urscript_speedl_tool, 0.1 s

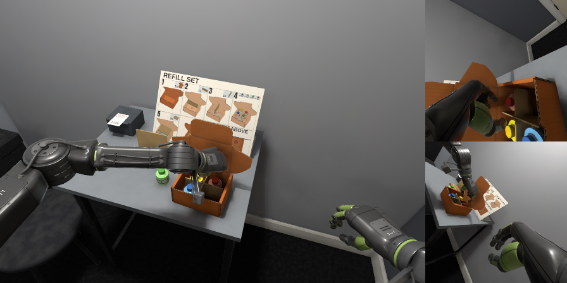R 311 513 292, -2 92 40, -31 -38 87, 13, tips 15 33 125, 24 61 125, 6 61 126, -10 40 66, -21 39 60. L 14 605 543, -13 88 47, -94 4 -34, 23, tips 15 -20 125, 15 -73 125, 7 -44 74, -10 -40 66, -22 -40 59. Base. Camera 1506, 2 65 76, 100 -3 0

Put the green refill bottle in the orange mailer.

speedl(in_tool([0.005, 0.003, -0.003, 0.00, 0.00, 0.00]), a=5) # right
rq_move(220) # right
set_thumb([0.000, 0.000, 0.000]) # right
set_index([0.000, 0.000, 0.000]) # right
set_middle([0.000, 0.000, 0.000]) # right
set_ring([0.000, 0.000, 0.000]) # right
set_little([0.000, 0.000, 0.000]) # right
speedl(in_tool([-0.092, 0.211, 0.023, 0.07, 0.36, 0.08]), a=5) # left
rq_move(189) # left
set_thumb([0.000, 0.000, 0.000]) # left
set_index([0.000, 0.000, 0.000]) # left
set_middle([0.000, 0.000, 0.000]) # left
set_ring([0.000, 0.000, 0.000]) # left
set_little([0.009, 0.010, 0.006]) # left
set_base([0.000, 0.000, 0.00])
